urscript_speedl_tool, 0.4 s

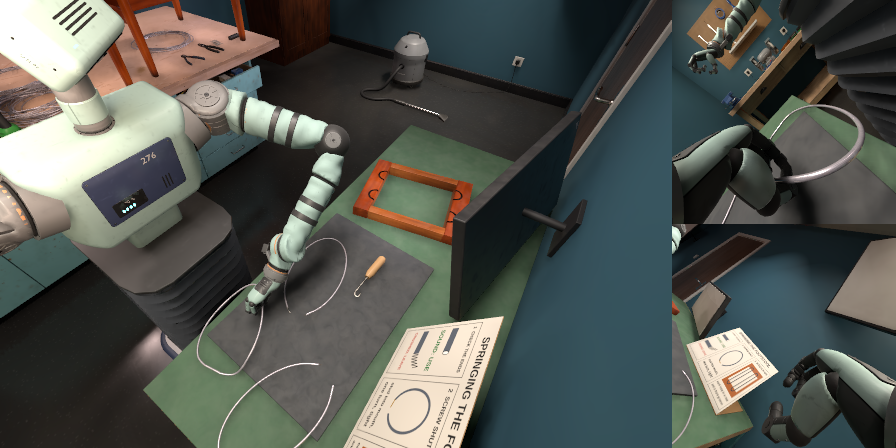R -381 562 17, 67 74 0, 74 -67 0, 13, tips 15 22 91, 14 57 91, 5 37 62. L -202 807 386, -13 98 -18, 56 22 80, 0, tips 14 -34 90, 17 -40 91, 5 -38 53. Base. Camera 834, 1 76 66, 100 -1 0

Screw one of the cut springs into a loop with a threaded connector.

speedl(in_tool([0.000, 0.000, 0.000, 0.00, 0.00, 0.00]), a=5) # right
rq_move(215) # right
set_thumb([0.000, 0.000, 0.000]) # right
set_index([0.000, 0.000, 0.000]) # right
set_middle([0.000, 0.000, 0.000]) # right
speedl(in_tool([-0.002, 0.014, 0.023, -0.14, -0.01, 0.00]), a=5) # left
rq_move(255) # left
set_thumb([0.000, 0.000, 0.000]) # left
set_index([0.000, 0.000, 0.000]) # left
set_middle([0.000, 0.000, 0.000]) # left
set_base([0.000, 0.000, 0.000])
